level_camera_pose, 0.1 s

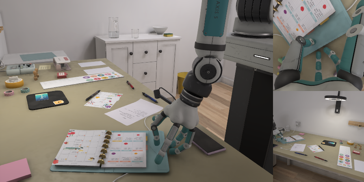R 92 393 601, -37 93 1, 93 37 -3, 34, tips 0 -25 147, 113 -37 129, 14 20 147, -14 20 147, -108 -35 134. Camera 418, 0 35 94, 100 -1 0
R523598400463593501593537497034t500500500i500500500m500500500r500500500l500500500

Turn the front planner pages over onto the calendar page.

R522599400463593501593537497034l497499498
